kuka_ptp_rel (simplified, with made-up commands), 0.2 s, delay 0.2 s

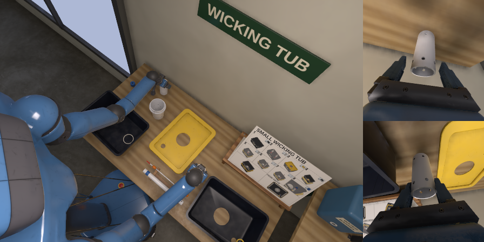R joints -14 12 96 5 -83 -11, 582 -72 854, 39 19 -90, -43 90 0, 55. L joints 31 34 54 0 -59 0, 637 555 809, 40 25 -88, -52 86 0, 86. Torso joints 675. Base. Camera 320 -197 2045, 23 33 -91, 90 -43 6

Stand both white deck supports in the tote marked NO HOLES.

R: GRIP(40.1)
L: PTP_REL {A1 0.03, A2 0.05, A3 -0.03, A4 0.12, A5 -0.02, A6 -0.05}
L: GRIP(48.6)
